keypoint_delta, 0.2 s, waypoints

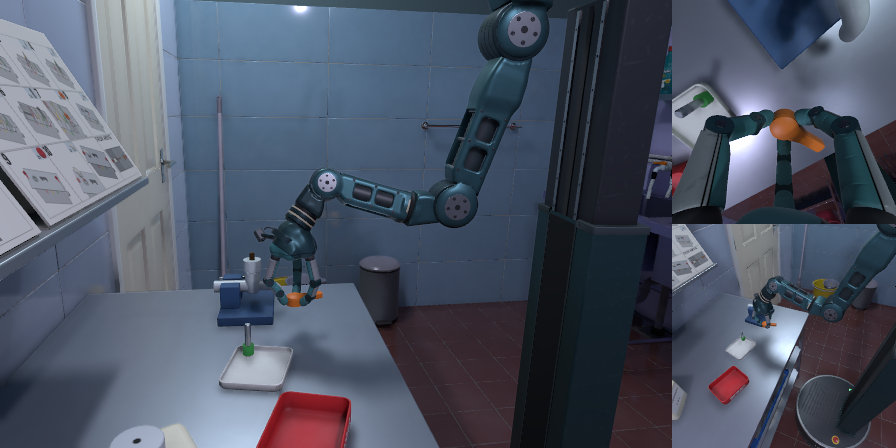R -81 379 905, 1 100 0, 89 -1 46, 29, tips 0 -22 151, 20 11 151, -20 11 152. Base. Camera 458, 0 24 97, 100 -1 0

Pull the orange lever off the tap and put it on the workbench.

R501539500510499508487499491t500527484i465479473m535479473 B500500500
